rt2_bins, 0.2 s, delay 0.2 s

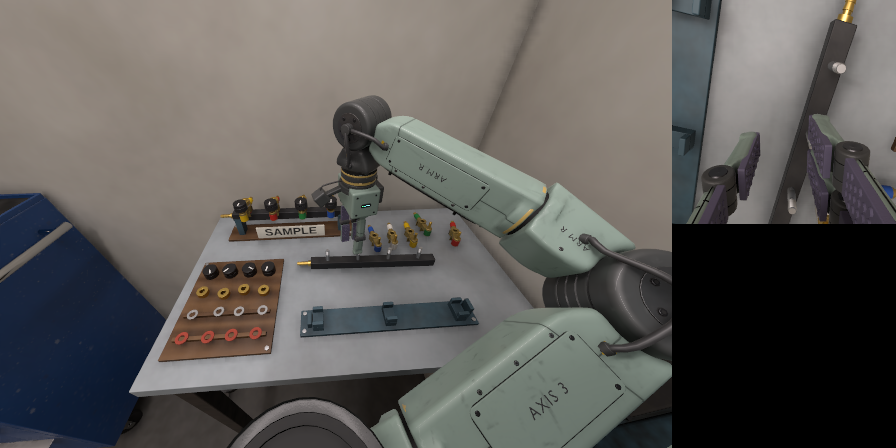R 568 -172 121, 0 0 -100, 100 -1 0, 34. Base. Camera 237 -25 468, 73 -23 -64, -30 -95 0

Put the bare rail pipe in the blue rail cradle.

0 133 111 118 127 127 111 183 128 128 128
